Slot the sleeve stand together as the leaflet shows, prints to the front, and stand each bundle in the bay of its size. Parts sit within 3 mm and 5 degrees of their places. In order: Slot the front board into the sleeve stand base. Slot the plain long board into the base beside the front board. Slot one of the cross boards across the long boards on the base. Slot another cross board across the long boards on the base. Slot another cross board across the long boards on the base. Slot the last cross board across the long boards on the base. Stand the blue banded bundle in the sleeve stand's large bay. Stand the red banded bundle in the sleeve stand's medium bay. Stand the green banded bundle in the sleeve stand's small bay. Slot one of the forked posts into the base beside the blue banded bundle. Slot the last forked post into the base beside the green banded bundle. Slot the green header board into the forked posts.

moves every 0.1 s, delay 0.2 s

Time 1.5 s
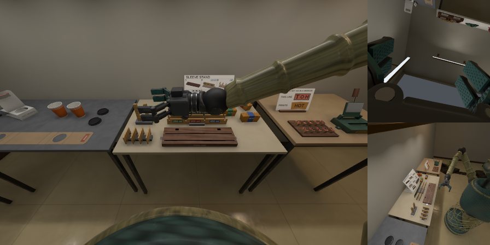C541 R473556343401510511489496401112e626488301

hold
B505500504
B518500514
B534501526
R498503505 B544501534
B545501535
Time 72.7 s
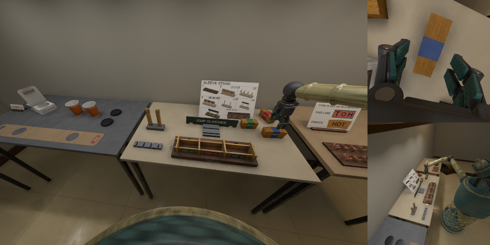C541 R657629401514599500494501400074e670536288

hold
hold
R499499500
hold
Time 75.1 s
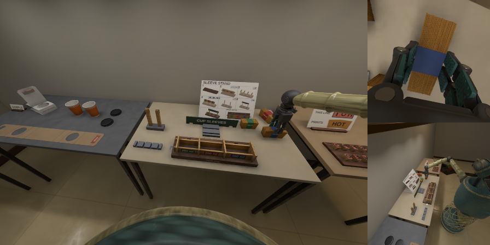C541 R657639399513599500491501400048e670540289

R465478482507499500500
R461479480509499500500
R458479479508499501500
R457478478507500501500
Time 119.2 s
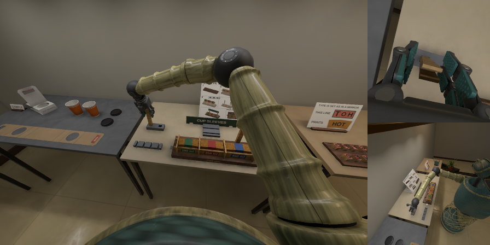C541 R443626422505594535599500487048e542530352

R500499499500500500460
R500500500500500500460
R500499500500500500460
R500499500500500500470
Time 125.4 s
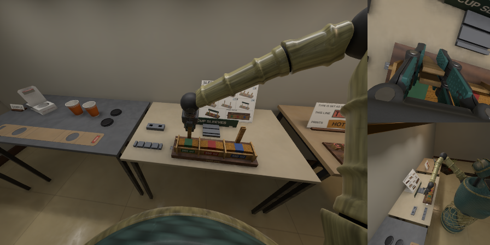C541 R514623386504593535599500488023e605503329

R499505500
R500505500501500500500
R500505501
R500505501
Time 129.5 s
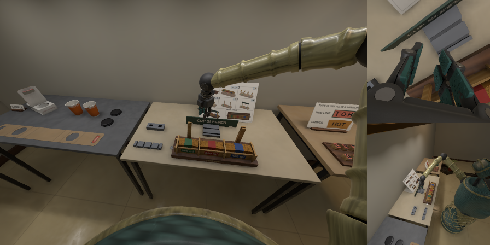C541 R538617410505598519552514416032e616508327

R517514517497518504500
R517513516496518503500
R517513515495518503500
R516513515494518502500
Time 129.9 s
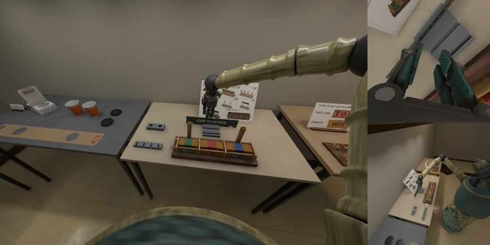C541 R546623417504599515526513404032e618513329

R516513515494517502500
R513511514495515502500
R511509511496512502500
R508506508497509502500
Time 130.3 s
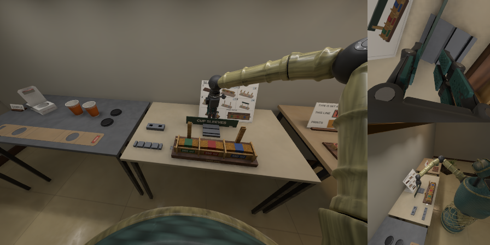C541 R553629424503600505499505400032e618520333

R506504504498506501500
R503501502
hold
hold
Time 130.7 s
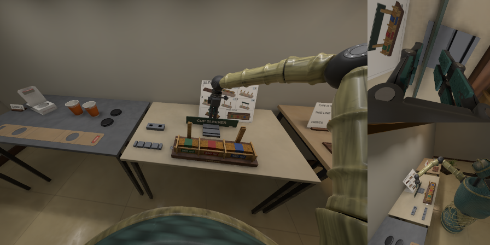C541 R556631427501600500487500401032e617525336

hold
hold
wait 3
R500510499e498501502
R500520499
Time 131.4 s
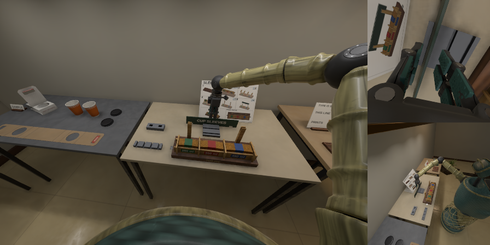C541 R556631427501600500487500401032e617525336

R500526500
R500525500
R500519500
R500512500
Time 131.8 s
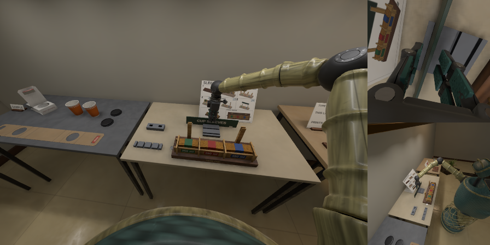C541 R556640427501600500487500401032e617527338

R499506499
hold
hold
R500499500500500500468
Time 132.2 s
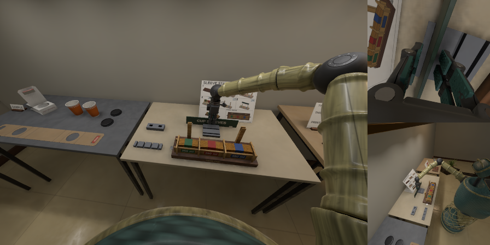C541 R556645427501600500487500401032e616531339

hold
hold
hold
R499498500
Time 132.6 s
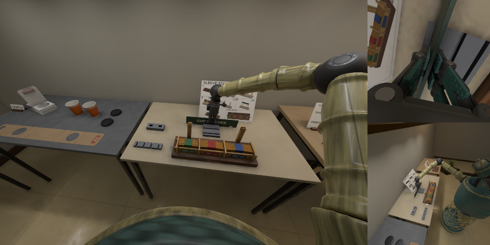C541 R557645427501600500487500401005e616531339

R499490500
R499479499
R499473493
R499471487501500500500
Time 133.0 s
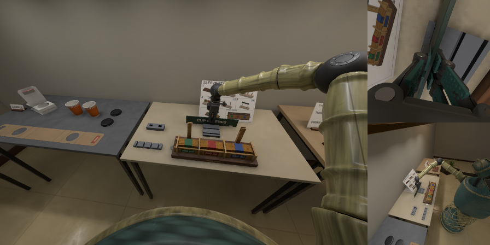C541 R556642427501600500487500401006e616530339

R498470480504500500500
R497468474505500500500e511469476
R496467469505500500500e512467472
R495465467505500500500e514468470
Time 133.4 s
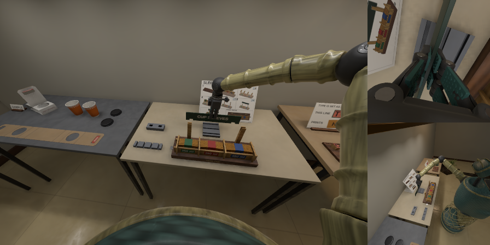C541 R556630420501600505487505401006e620521333

R494465464503500500500e513471470
R495465462e512475471
R495464462498500500500e512478472
R495464462496500500500e510480474
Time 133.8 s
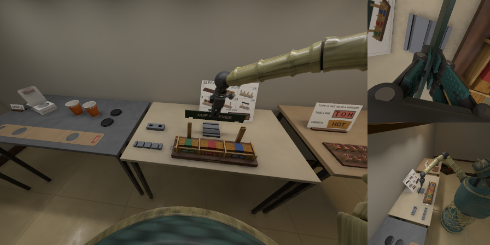C541 R554614405501599511487511402006e626507320

R495466462494500500500e508483477
R495471463492500500500e506487481
R496483469493500500500
R496497477495500500500
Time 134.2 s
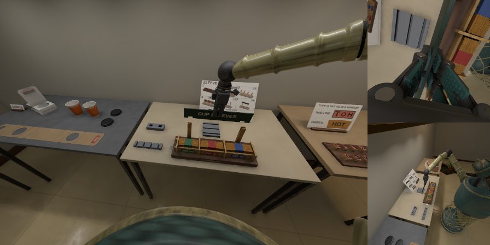C541 R552600389501600506487506401006e630498308

R497506488
R499510497
R500507500
R500502500
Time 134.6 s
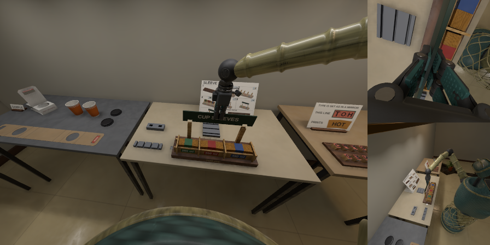C541 R550599380501600500487500401006e632496304

hold
hold
hold
R500502500
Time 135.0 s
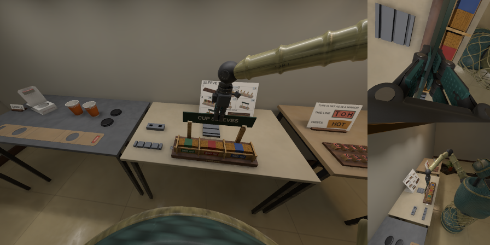C541 R551600380500600500487500401006e632497305

R500504500
R499506500
R499506500
R500505499
R500505499
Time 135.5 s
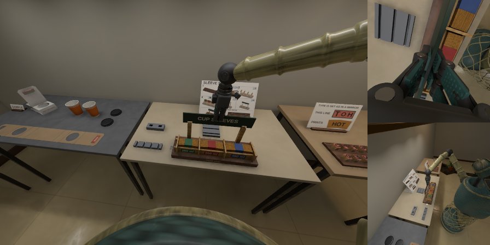C541 R551602380500600500487500401006e632497306

R500505499501500500500
R499505500
R499505500
R500505500
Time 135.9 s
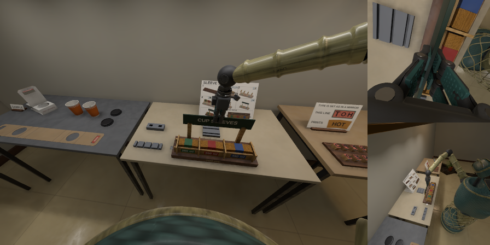C541 R551604380500600501487501401006e632498306

R500505500
R500505500
R499505500
R499504500
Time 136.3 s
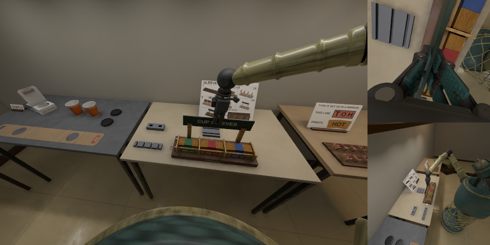C541 R551607380500600501487501401006e632499307

R499504500
R500505500
R500506500
R499505500
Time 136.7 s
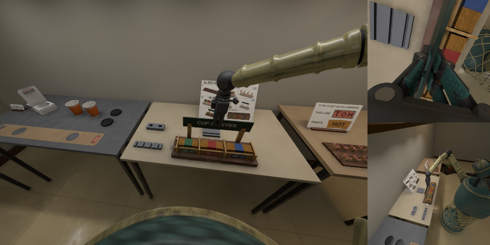C541 R551609380501600501487501401006e632499308

R499505500
R500505499
R500505499
R500505500
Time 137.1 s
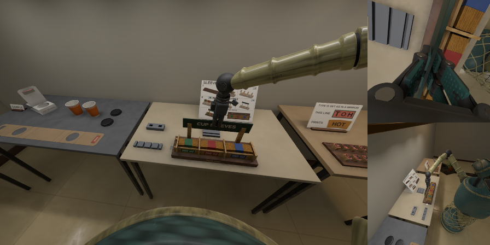C541 R551612380500600501487501401006e631500309

hold
R500500500
hold
hold
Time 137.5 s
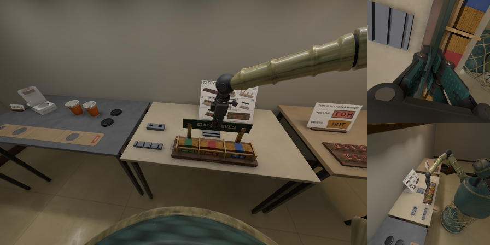C541 R551612381501600501487501401006e631501310

hold
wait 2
R500500500500500500516
hold
hold
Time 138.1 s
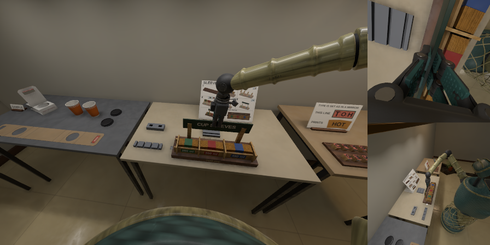C541 R551612380501600501487501401006e631500310

hold
R499495500
R499482500
R500469499500500500540
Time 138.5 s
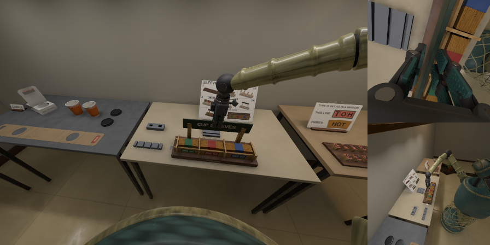C541 R551612380501600501487501401022e631500310

R500460496502500500540
R501457491505500500540
R502460482510500501540
R502467477513500501537
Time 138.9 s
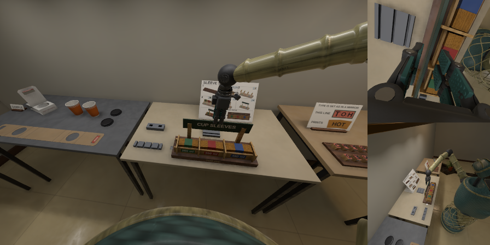C541 R551603380501600501487501401030e633497304

R502476478512500501500
R501485484508500500500
R500494493503500500500
hold
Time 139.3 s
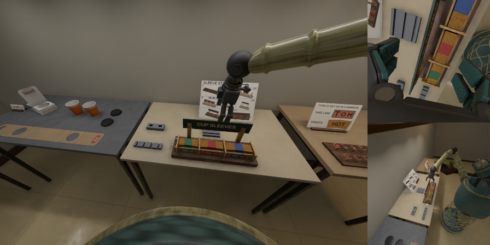C541 R552586372499598519487519403100e640490288

R499500501500500500500
hold
hold
hold
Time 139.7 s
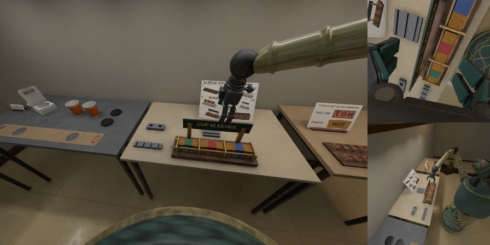C541 R552584369499597522487522403100e641489285

hold
hold
R500500499
hold
hold
